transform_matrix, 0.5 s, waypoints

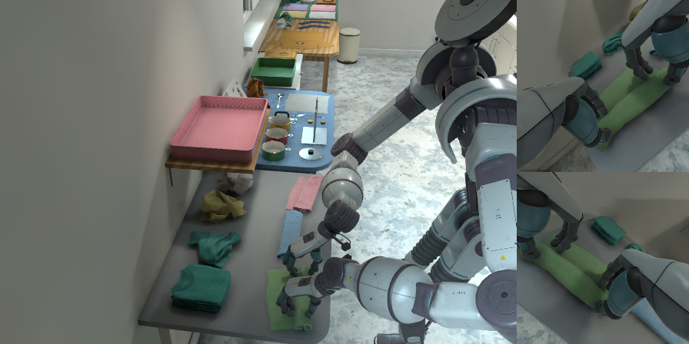R 478 222 780, 0 0 -100, 99 16 0, 33, tips 21 31 153, 30 85 154, 6 85 154. L 478 384 779, 0 1 -100, -98 18 0, 32, tips 21 -31 153, 30 -84 155, 6 -84 155. Base. Camera 456 1285 1892, 13 -82 -56, -99 -15 -1
right matrix: -0.162 0.987 0.000 0.478 0.987 0.162 -0.003 0.222 -0.003 0.000 -1.000 0.780; gripper: 0.033; thumb: 0.021 0.031 0.153; index: 0.030 0.085 0.154; middle: 0.006 0.085 0.154
left matrix: -0.182 -0.983 0.002 0.478 -0.983 0.182 0.006 0.384 -0.006 -0.001 -1.000 0.779; gripper: 0.032; thumb: 0.021 -0.031 0.153; index: 0.030 -0.084 0.155; middle: 0.006 -0.084 0.155
base: 0.000 0.000 0.000

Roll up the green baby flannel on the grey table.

right matrix: -0.162 0.987 0.000 0.506 0.987 0.162 -0.003 0.222 -0.003 0.000 -1.000 0.807
left matrix: -0.182 -0.983 0.002 0.506 -0.983 0.182 0.006 0.384 -0.006 -0.001 -1.000 0.805; middle: 0.006 -0.085 0.155
